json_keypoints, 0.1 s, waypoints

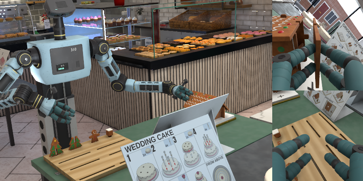R 512 -221 198, 45 72 -53, 84 -54 0, 24, tips 19 -20 131, 19 20 131, -19 20 131, -19 -20 131. L 526 524 120, 99 -13 -3, -7 -70 71, 1, tips 18 8 131, 19 -9 131, -19 -9 130, -19 8 130. Base. Camera 1893 -904 736, -76 58 -28, 62 78 -5
{"right": {"points": [457.5, -306.7, 261.7, 493.5, -209.0, 198.2, 530.7, -232.7, 198.0], "thumb": [18.6, -20.3, 131.0], "index": [18.6, 19.9, 131.0], "middle": [-18.6, 19.6, 130.8], "ring": [-18.6, -19.6, 130.6]}, "left": {"points": [407.5, 539.9, 124.2, 525.7, 516.7, 127.5, 527.1, 531.2, 112.7], "thumb": [18.3, 8.1, 131.1], "index": [18.6, -8.8, 131.0], "middle": [-18.6, -8.6, 130.2], "ring": [-18.6, 8.5, 130.4]}, "base": [0.0, 0.0, 0.000]}

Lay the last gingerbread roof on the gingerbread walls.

{"right": {"points": [456.8, -305.8, 262.6, 492.8, -208.4, 198.5, 530.2, -232.6, 198.3], "thumb": [18.7, -19.5, 130.6], "index": [18.6, 20.4, 130.9], "middle": [-18.6, 20.3, 130.6], "ring": [-18.6, -19.9, 130.8]}, "left": {"points": [407.2, 544.4, 117.8, 525.3, 521.2, 120.6, 526.7, 535.2, 106.4], "thumb": [18.3, -8.7, 122.3], "index": [18.6, 16.8, 116.0], "middle": [-18.6, 14.4, 116.9], "ring": [-18.6, -14.6, 117.4]}, "base": [-0.3, -0.1, 0.000]}
